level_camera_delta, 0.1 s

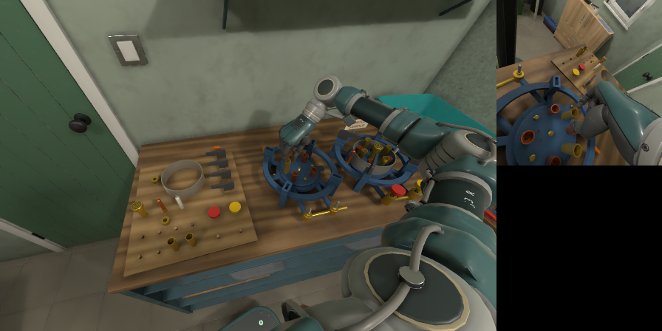R 142 448 440, -2 100 -1, -88 -2 -48, 16, tips 15 25 124, 15 68 125, 7 44 67, -10 40 60, -22 41 54. Base. Head -28 48. Camera 583, 0 75 67, 100 0 0

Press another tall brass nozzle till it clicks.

R511502506500500499501t500499500i499500501m499500506r500500502l501498504 B500500500
